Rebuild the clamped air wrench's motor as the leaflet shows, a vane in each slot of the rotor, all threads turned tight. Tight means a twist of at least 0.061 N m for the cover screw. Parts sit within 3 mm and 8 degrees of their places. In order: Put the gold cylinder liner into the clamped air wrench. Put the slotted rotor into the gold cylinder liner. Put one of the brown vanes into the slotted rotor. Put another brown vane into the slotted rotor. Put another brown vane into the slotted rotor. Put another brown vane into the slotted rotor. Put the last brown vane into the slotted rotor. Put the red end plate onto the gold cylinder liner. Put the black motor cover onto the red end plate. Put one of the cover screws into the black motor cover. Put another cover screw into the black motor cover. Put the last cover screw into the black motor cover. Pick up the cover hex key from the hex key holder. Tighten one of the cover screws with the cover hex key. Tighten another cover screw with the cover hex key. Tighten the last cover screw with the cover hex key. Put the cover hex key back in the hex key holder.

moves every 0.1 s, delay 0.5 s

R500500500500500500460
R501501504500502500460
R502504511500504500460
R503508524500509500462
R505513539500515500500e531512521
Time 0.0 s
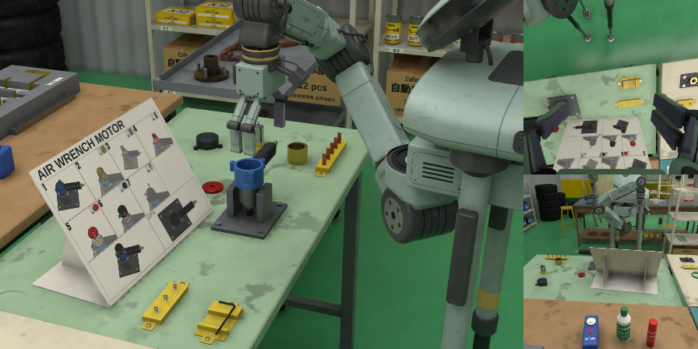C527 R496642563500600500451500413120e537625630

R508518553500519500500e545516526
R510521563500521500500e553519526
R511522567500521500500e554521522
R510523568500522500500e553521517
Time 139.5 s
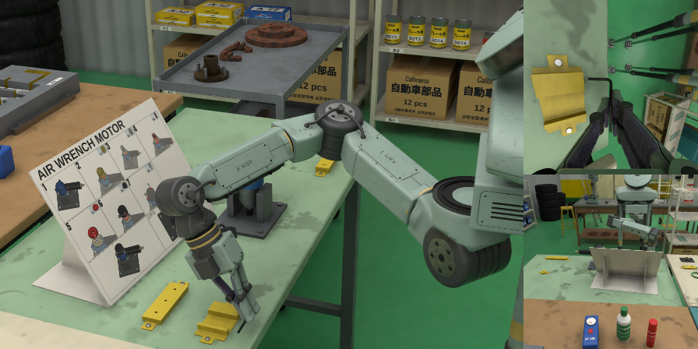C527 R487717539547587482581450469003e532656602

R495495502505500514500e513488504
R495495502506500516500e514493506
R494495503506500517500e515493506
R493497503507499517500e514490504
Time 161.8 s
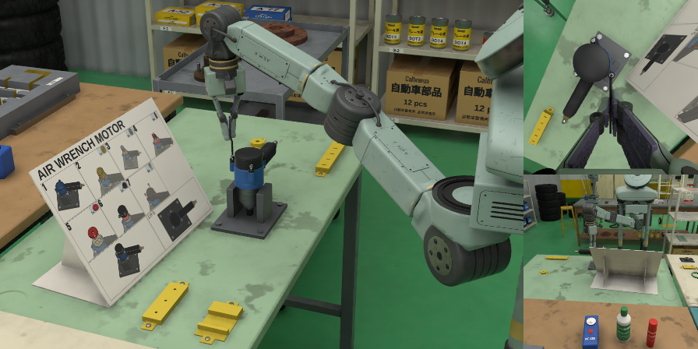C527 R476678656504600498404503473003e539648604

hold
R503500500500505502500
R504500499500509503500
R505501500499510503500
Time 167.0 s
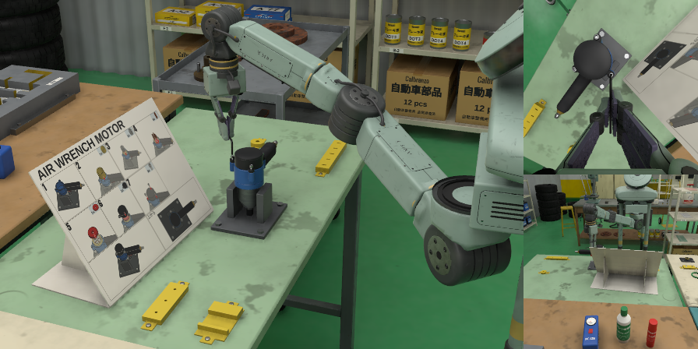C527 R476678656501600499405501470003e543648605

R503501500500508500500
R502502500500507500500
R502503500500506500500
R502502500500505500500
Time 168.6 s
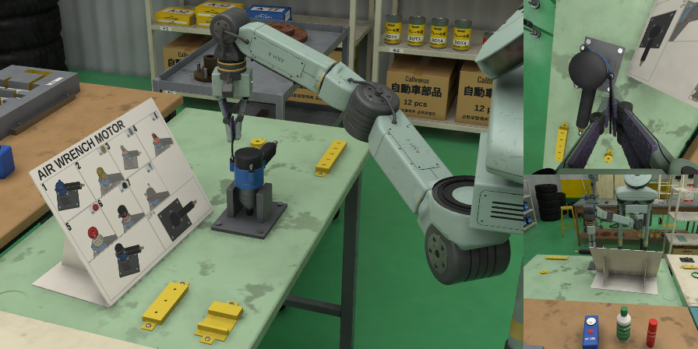C527 R481679656500600499403500525003e552649610

R505500481499561499500
R501501480499561500500
R497501480499560500500
R493501481499560500500
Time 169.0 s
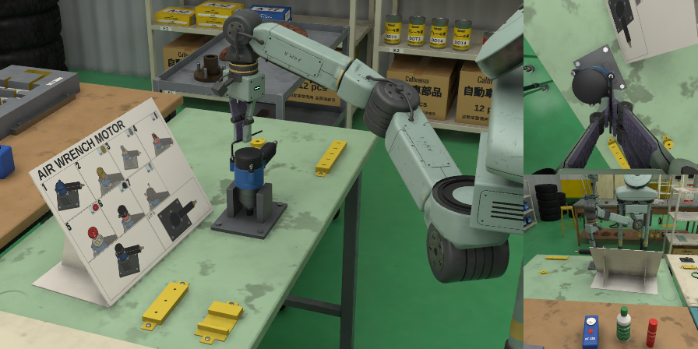C527 R487679652499600499448500585003e564648613

R489500483499560499500
R486501486499559500500
R483501489499560500500
R482501493499560500500
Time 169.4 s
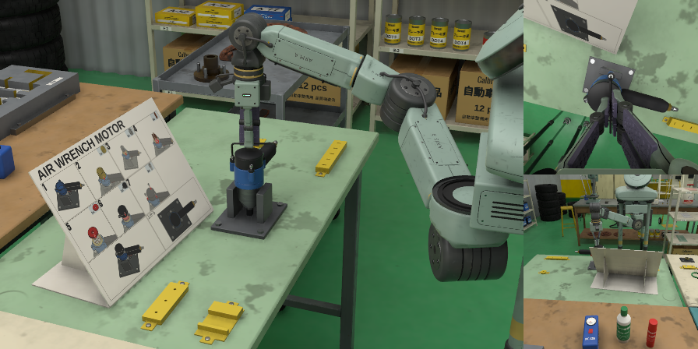C527 R488679643498600500541501591003e570645613

R481501497499560500500
R481501501500560501500
R481501505500560501500
R482501510500561500500
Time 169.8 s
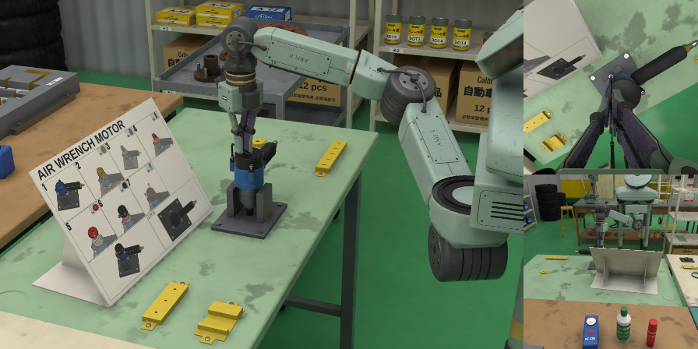C527 R482679637499600501595500531003e567641611

R484501513500560500500
R488501516500560501500
R492501518501560501500
R495501519501558500500
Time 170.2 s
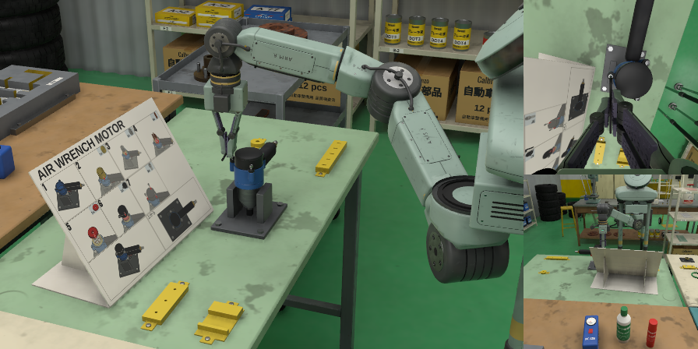C527 R475679638500600502591501459003e558638607

R499501518501551500500
R502501515501543500500
R503501511501529500500
R502502506500517499500e497495493
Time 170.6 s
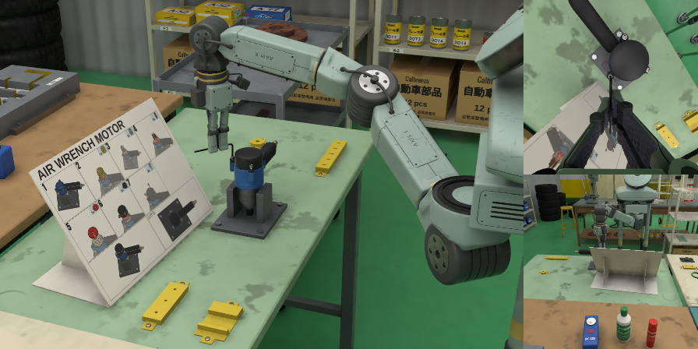C527 R470679644502600500519500402003e547639603

R502501504500511500500e497484487
R502501503501507500500e499484489
hold
hold
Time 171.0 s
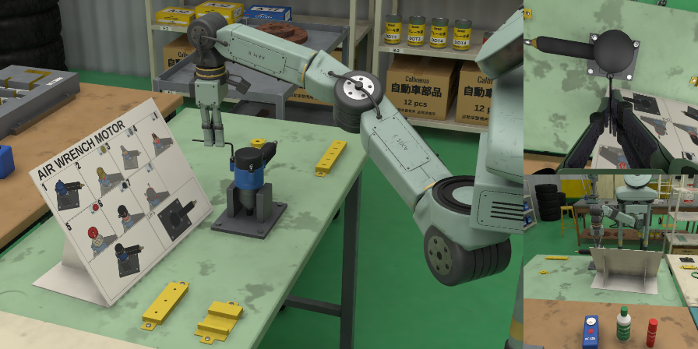C527 R470679649502600500469500405003e542641601

hold
R500499499500496500500
R500498498500492500500
R499496496500487500500
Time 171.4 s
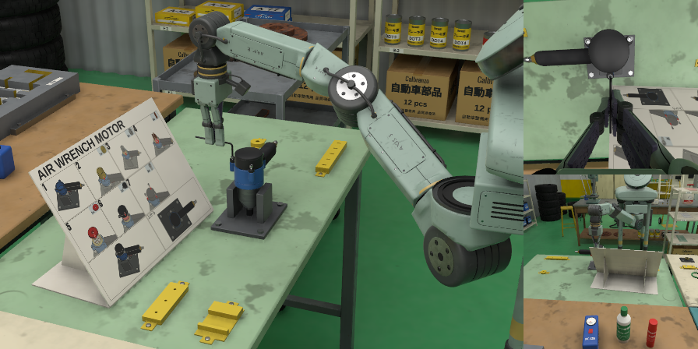C527 R470679650502600500459501409003e541636598

R499496495500482500500
R498497491500471500500e507499503
R498500487500460500500e512498505
R500501483500451500500e518501509
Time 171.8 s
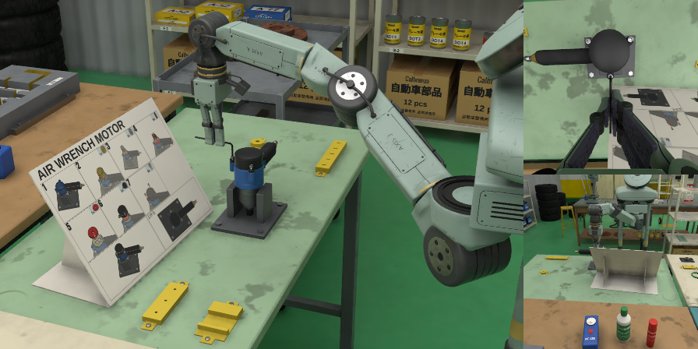C527 R470679650502600500464501407003e541636598

R503500481500446500500e522506515
R508500482500443500500e526510518
R512499485499443500500e526507514
R516500487499441500500e527504512
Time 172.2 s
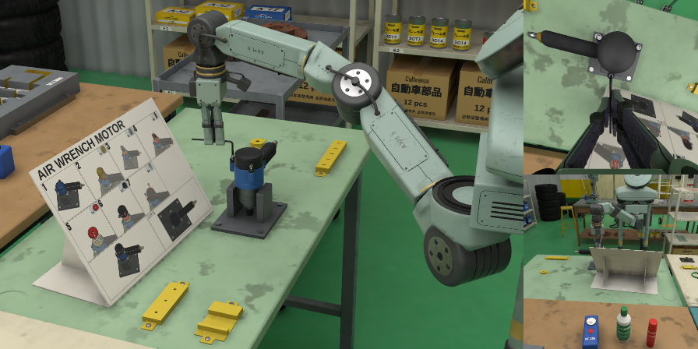C527 R469678646501600501502501400003e544635599

R518499490499441500500
R520500494499442500500
R520500498499442500500
R520501502500442500500
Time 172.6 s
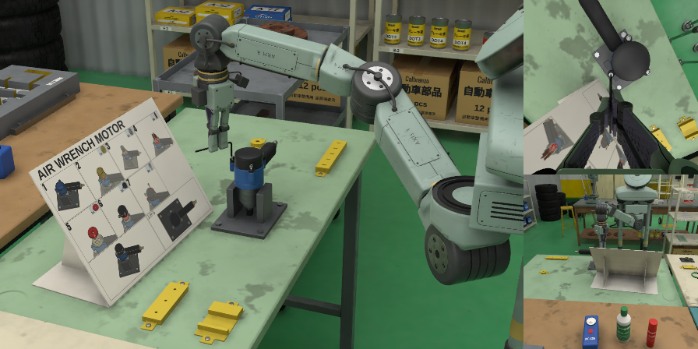C527 R473678638500600502579501439003e554637605

R519501507500442500500
R518500510500442500500
R515500514500442499500
R511500516500442499500
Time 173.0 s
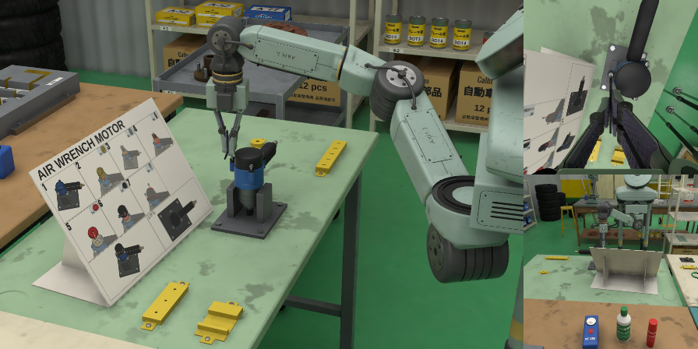C527 R480678636498600501600502507003e564639609

R508500519500441500500e498506502
R504500520500441500500
R500500520501442500500
R495501519501442500500
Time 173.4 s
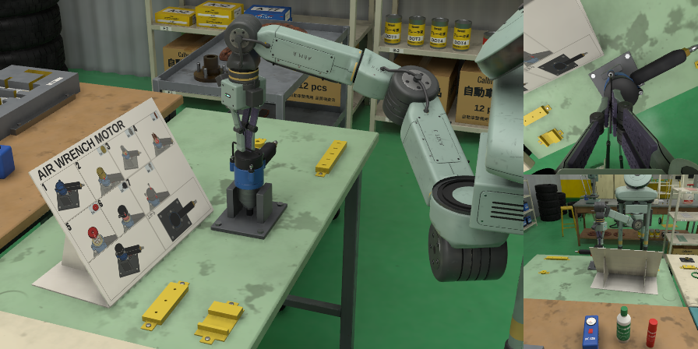C527 R487678640498600500563502578003e570643612

R491501519500441500500
R488500517500441500500
R485500513501441501500
R482500510501441501500
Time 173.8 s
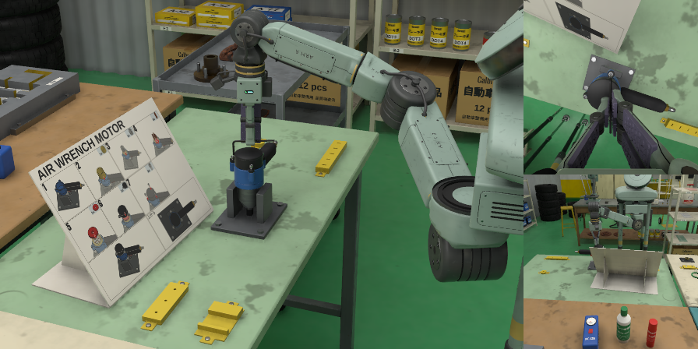C527 R489678648499600498485502599003e567646613

R480500507501442500500
R481500503501448500500
R485500500501458500500
R490499499501469500500
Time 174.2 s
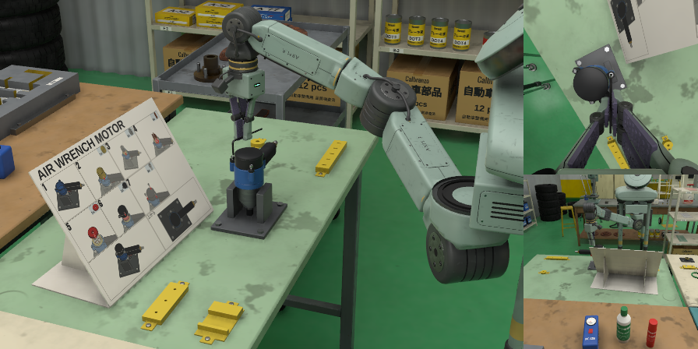C527 R485678655500600497417502556003e556648611

R493500498500479500500
R496500499500488500500
R497500499500493500500
hold
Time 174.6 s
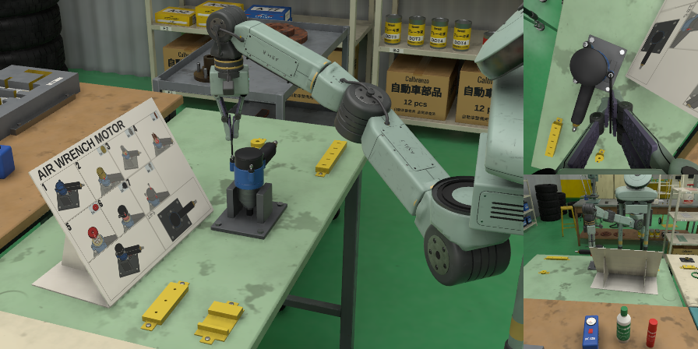C527 R478678657502600498401501487003e544648606

R500500500
hold
R501500500500500501500
R500500500
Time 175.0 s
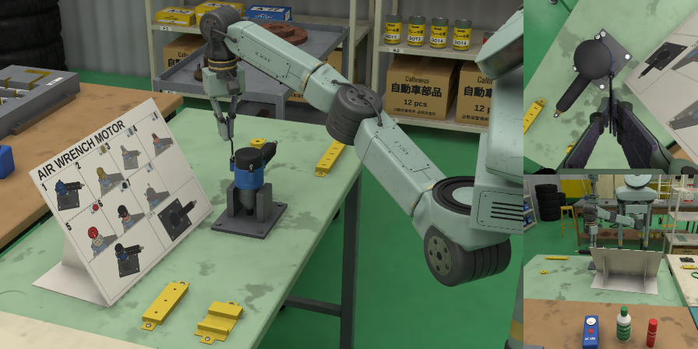C527 R476678656502600499406501466003e541648604

hold
hold
R500501499500502500500
R502502498500504501500
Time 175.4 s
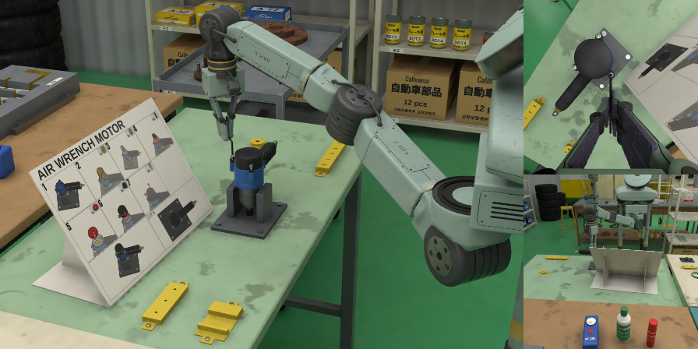C527 R476678656502600499406501465003e542648605

R503502499500505501500
R503501500500506501500
R502501500500507500500
R502502501500508500500
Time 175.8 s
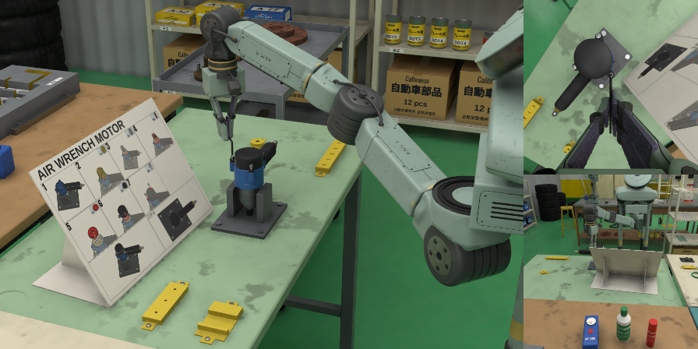C527 R476678656501600499406501466003e542648605

R503502501500508500500
R502502500500507500500
R502501500500505500500
R501501500500503500500
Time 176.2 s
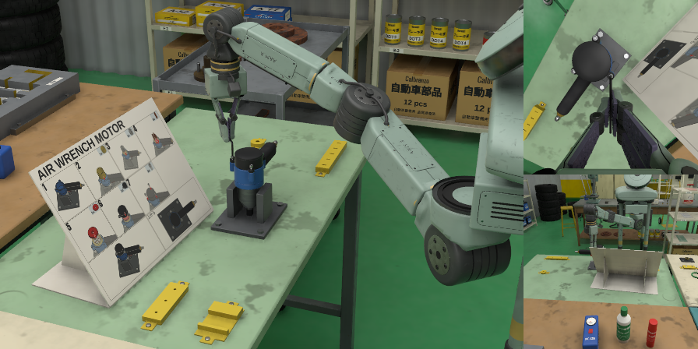C527 R477679656500600499403500475003e546649607

hold
hold
R503501500500510499500
R507501500500522499500
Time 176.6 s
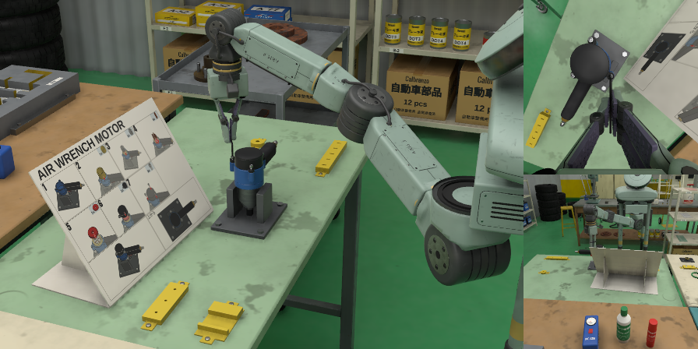C527 R478679656500600499401500484003e547649608

R512501499500537500500
R515501497500546500500
R517501494499555500500
R516501490499558500500
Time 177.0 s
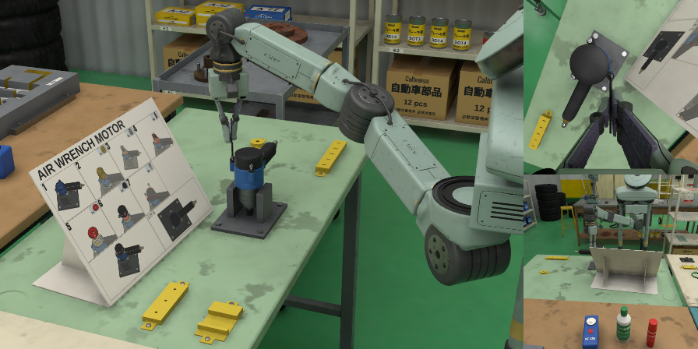C527 R478679656500600499400500494003e548649608

R514501486500560500500
R510500483500561499500
R507501481499562499500
R503501480499562500500
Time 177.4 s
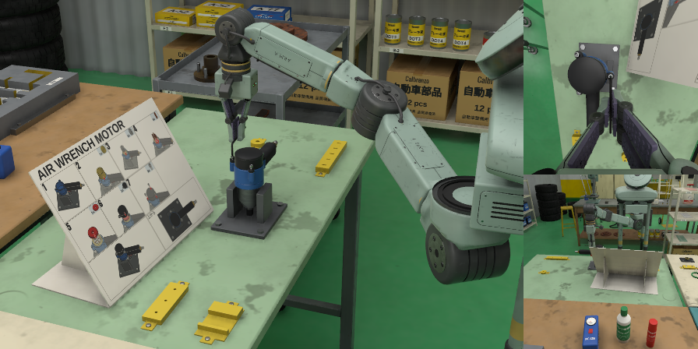C527 R484679655499600499413500549003e557649611

R498501480499561500500
R494501481498560500500
R490501482499562500500
R486501485499561500500
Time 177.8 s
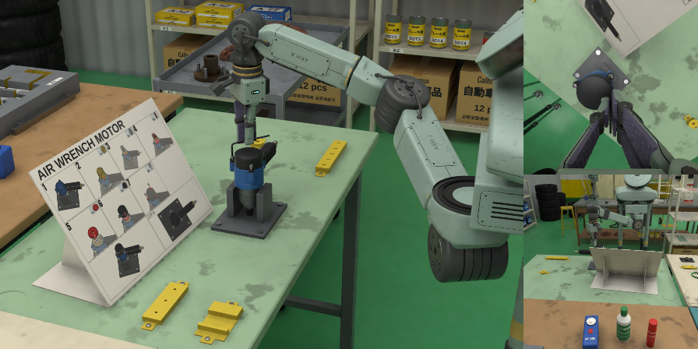C527 R488679648499600501480499598003e568646613

R483501488499562500500
R481501492499561500500
R481501496500560501500
R480501501500561501500
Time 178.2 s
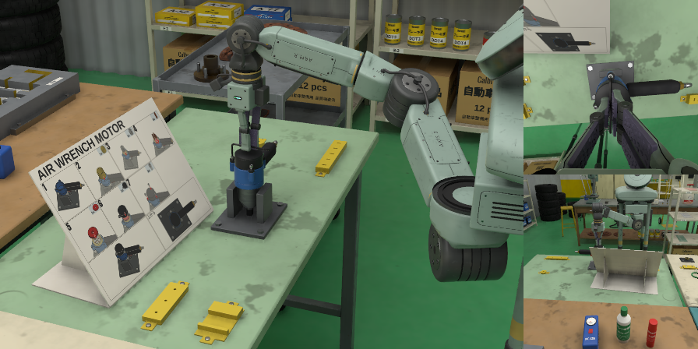C527 R487679641499600501562499579003e570642612

R481501505500560501500
R482501509500560501500
R485501513500560501500
R487501516500562501500
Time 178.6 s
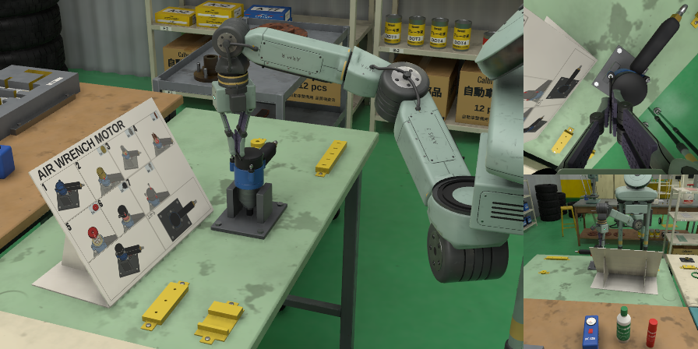C527 R479679637501600501600499503003e563638608

R491501519500562500500
R495501519501560500500
R499501518501553500500
R501501515501543500500
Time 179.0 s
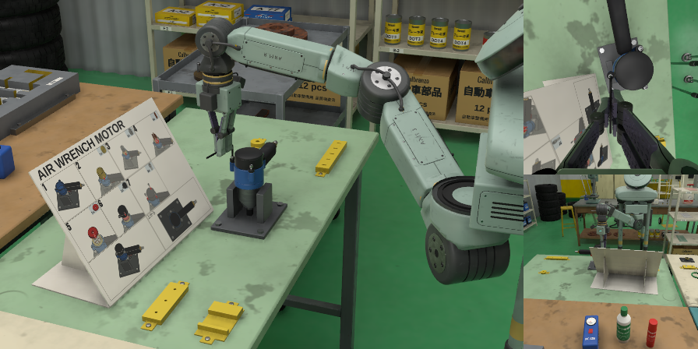C527 R471679641501600500560499420003e552638605

R502501510501530500500
R502502505501518500500e499493496
R502501504501511500500e498485490
R501501503500506500500e498489491
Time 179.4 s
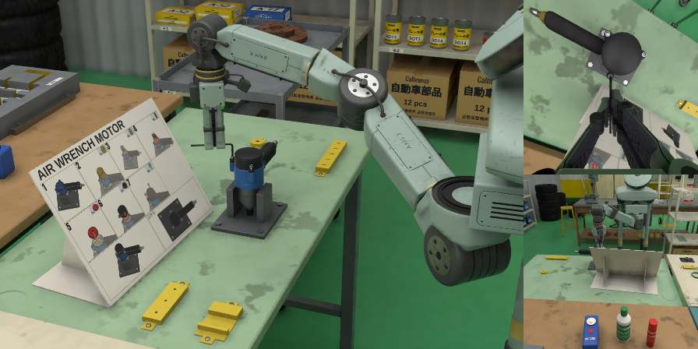C527 R469679648501600499484499401003e543640602

hold
hold
R500500499500496500500
R499498498500492500500
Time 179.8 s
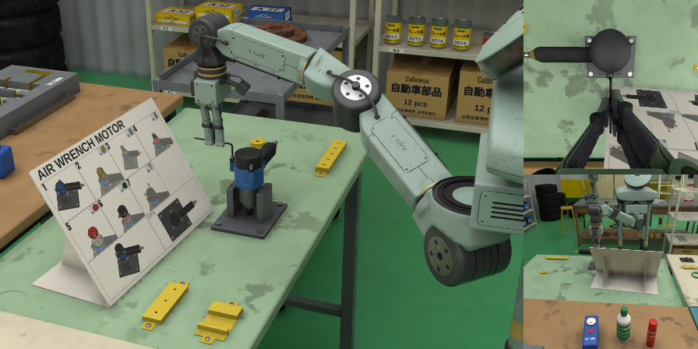C527 R470679650501600500459500409003e541638599

R499497497500487500500
R499496495500482500500
R498497491500471500500
R498499486500460500500e512496504
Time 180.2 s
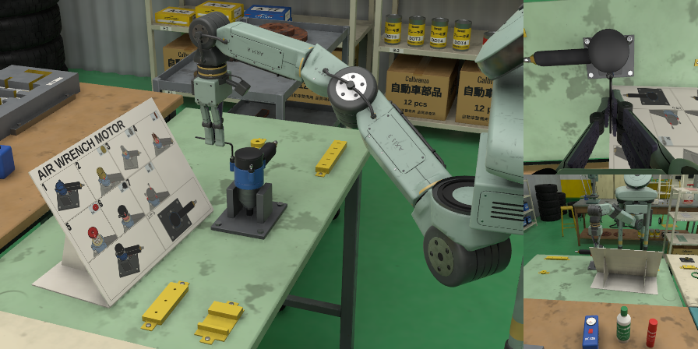C527 R470679650501600499460500408003e541637598

R500501483500451500500e518499509
R503501481499445500500e523506514
R508499482499443500500e524506514
R512499484499442500500e526507514
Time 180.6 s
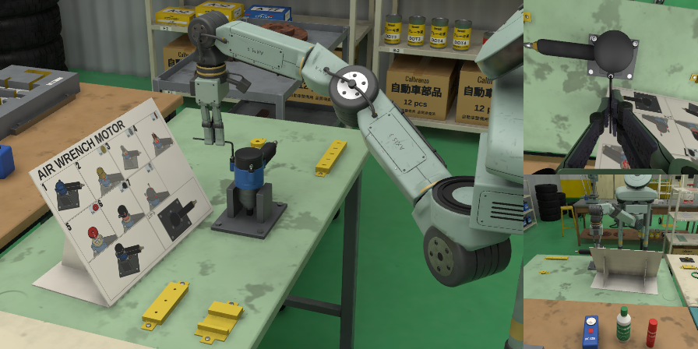C527 R469678648501600500486500401003e542636598

R516500487500443500500e526508514
R518500490500442500500
R519500495499443500500
R520500499499442500500
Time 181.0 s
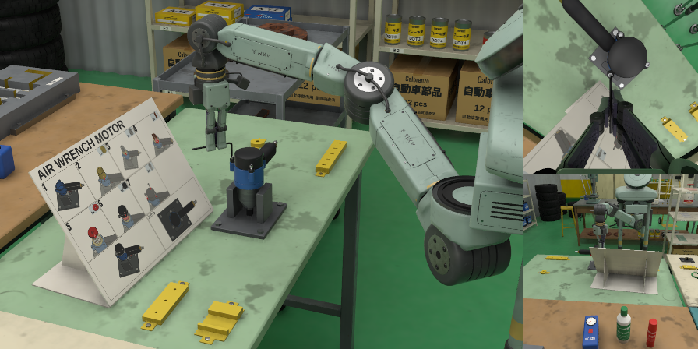C527 R471678641501600501558500418003e550637603

R521501503499441500500
R519500506500441499500
R517499510500442499500
R514500513500442500500
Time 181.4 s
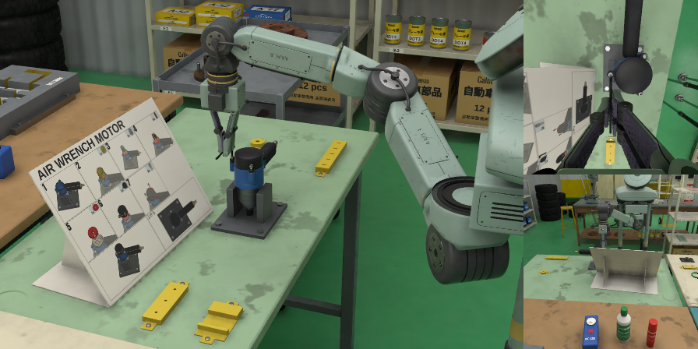C527 R478678636500600502599500486003e561639608

R513501517500442500500e506507505
R508501519500442500500e500505503
R503500520500442499500
R500500520500442500500
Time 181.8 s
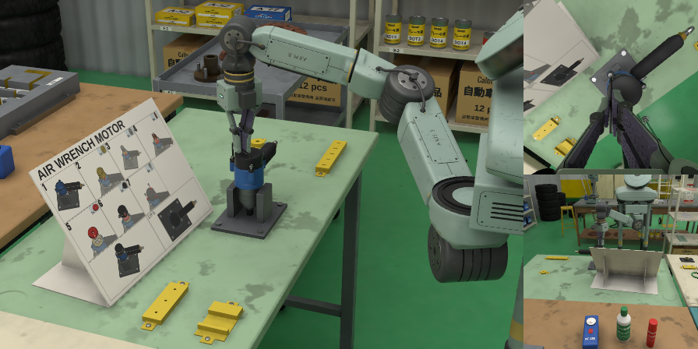C527 R485678639499600501577500564003e568642611

R496500519501441500500
R492500518501441500500
R487500516501442500500
R484501514500441500500
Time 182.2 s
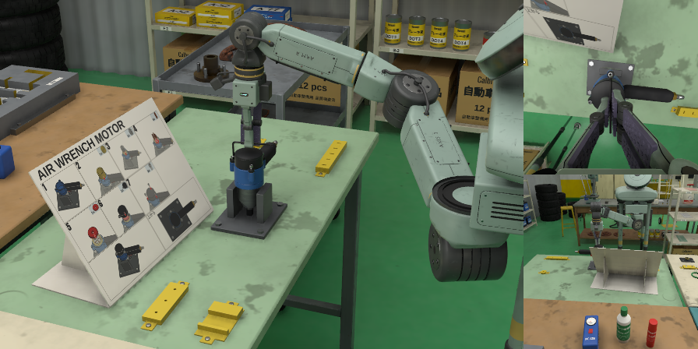C527 R489678646499600500506500600003e569645613

R482501511500441500500
R481500506501443500500
R482500503501448500500
R485500500501458500500
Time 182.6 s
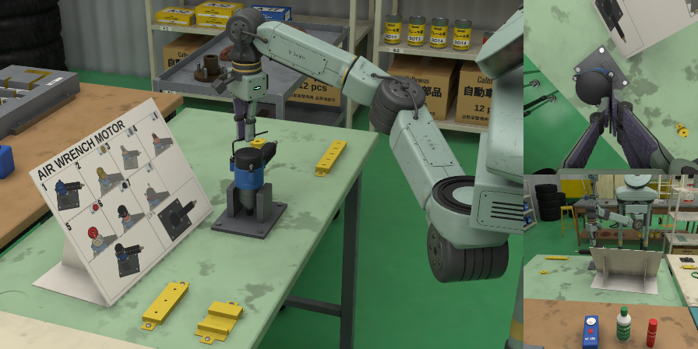C527 R486678654499600499431500572003e560648612

R489499499501469501500
R493499498501479501500
R496500499500487500500
R497500499500492500500
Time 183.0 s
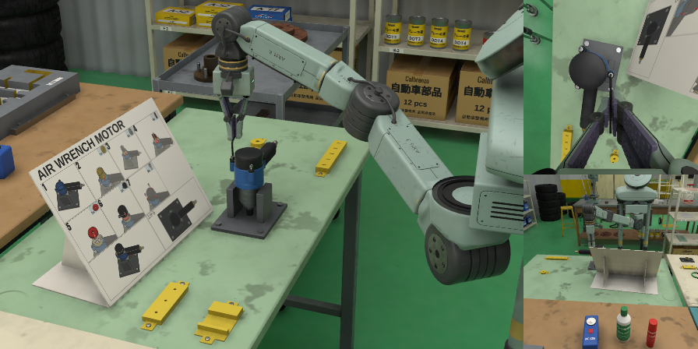C527 R478678657501600498400501494003e547649608

hold
hold
hold
hold
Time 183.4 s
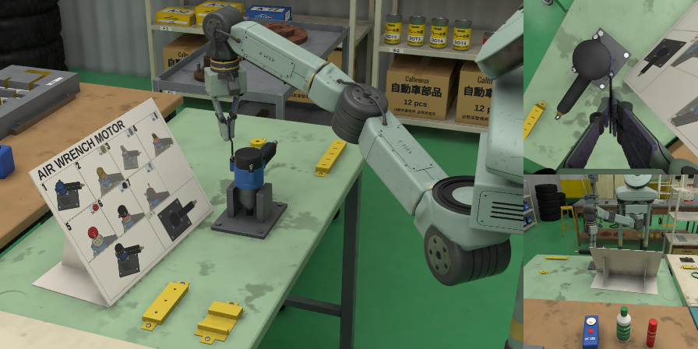C527 R476678656500600499405500468003e543649606

R502501499500506500500
R504502499500511500500
R504502500500511500500
R503502500500509500500
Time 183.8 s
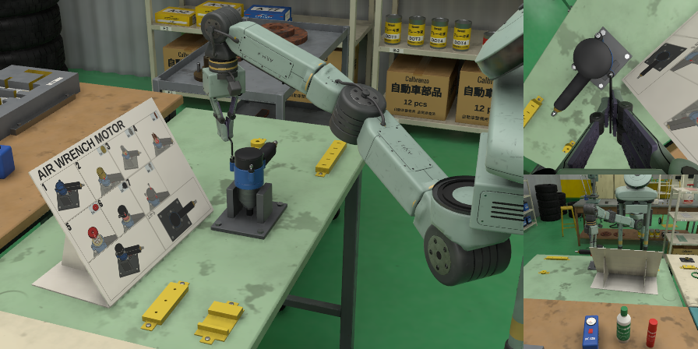C527 R475678656500600499406500465003e543649606

R503502500500508500500
R503502500500508500500
R502501500500507500500
R502501500500507500500
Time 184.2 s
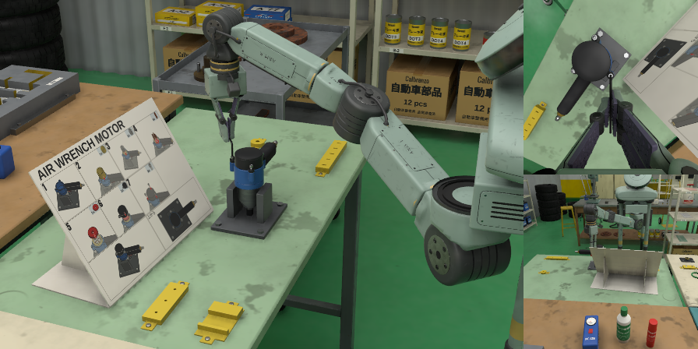C527 R477679656500600499403500476003e546649607

R502501500500505500500
R501501500500503500500
hold
hold
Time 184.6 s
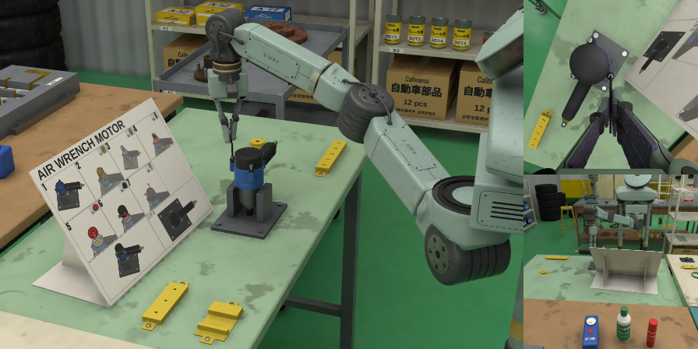C527 R478679656500600500401500487003e548649608

R503501500500510500500
R507501500500522500500
R512501498500536500500
R515501496500546500500
